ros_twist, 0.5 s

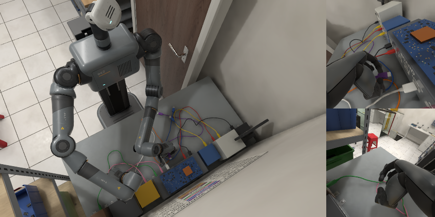R 545 -278 109, 16 -27 -95, -95 -29 -8, 6, tips 17 30 108, 25 62 109, 6 44 75, -13 40 67. L 575 65 43, 27 -4 -96, 11 -99 7, 2, tips 16 -34 108, 25 -59 110, 6 -45 63, -14 -43 56. Base. Camera 674 -149 1342, -26 25 -93, 53 84 7

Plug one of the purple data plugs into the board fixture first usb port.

right_twist: {linear: {x: 0.000, y: 0.000, z: 0.000}, angular: {x: 0.00, y: 0.00, z: 0.00}}
right_gripper: {position: 0.006}
right_thumb: {thumb_x: 0.000, thumb_y: 0.000, thumb_z: 0.000}
right_index: {index_x: 0.000, index_y: 0.000, index_z: 0.000}
right_middle: {middle_x: 0.000, middle_y: 0.000, middle_z: 0.000}
right_ring: {ring_x: 0.000, ring_y: 0.000, ring_z: 0.000}
left_twist: {linear: {x: 0.025, y: -0.009, z: -0.011}, angular: {x: -0.05, y: 0.01, z: 0.16}}
left_gripper: {position: 0.000}
left_thumb: {thumb_x: -0.002, thumb_y: 0.007, thumb_z: 0.006}
left_index: {index_x: 0.000, index_y: -0.005, index_z: 0.006}
left_middle: {middle_x: 0.000, middle_y: -0.001, middle_z: -0.002}
left_ring: {ring_x: 0.000, ring_y: 0.000, ring_z: 0.000}
cmd_vel: {linear: {x: 0.000, y: 0.000}, angular: {z: 0.000}}
